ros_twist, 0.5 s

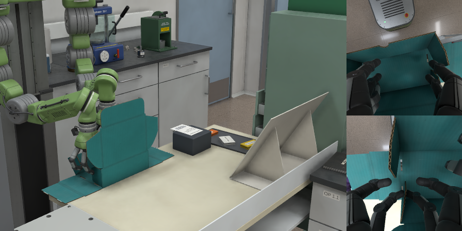R 486 -109 866, 1 0 -100, 2 100 1, 46, tips 19 -31 131, 18 31 131, -18 7 144, -18 -6 144. L 435 26 899, 1 0 -100, 27 96 0, 104, tips 19 61 147, 18 -59 147, -18 -61 147, -18 58 148. Base. Camera 1729 -1087 1607, -62 71 -33, 75 66 0

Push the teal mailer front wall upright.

right_twist: {linear: {x: -0.001, y: 0.000, z: 0.000}, angular: {x: 0.00, y: 0.00, z: 0.00}}
right_gripper: {position: 0.046}
right_thumb: {thumb_x: 0.000, thumb_y: 0.000, thumb_z: 0.000}
right_index: {index_x: 0.000, index_y: 0.000, index_z: 0.000}
right_middle: {middle_x: 0.000, middle_y: 0.000, middle_z: 0.000}
right_ring: {ring_x: 0.000, ring_y: 0.000, ring_z: 0.000}
left_twist: {linear: {x: -0.104, y: -0.005, z: -0.042}, angular: {x: 0.00, y: 0.00, z: 0.46}}
left_gripper: {position: 0.106}
left_thumb: {thumb_x: 0.000, thumb_y: 0.000, thumb_z: 0.000}
left_index: {index_x: 0.000, index_y: -0.002, index_z: 0.000}
left_middle: {middle_x: 0.000, middle_y: 0.000, middle_z: 0.000}
left_ring: {ring_x: 0.000, ring_y: 0.003, ring_z: -0.001}
cmd_vel: {linear: {x: 0.000, y: 0.000}, angular: {z: 0.000}}
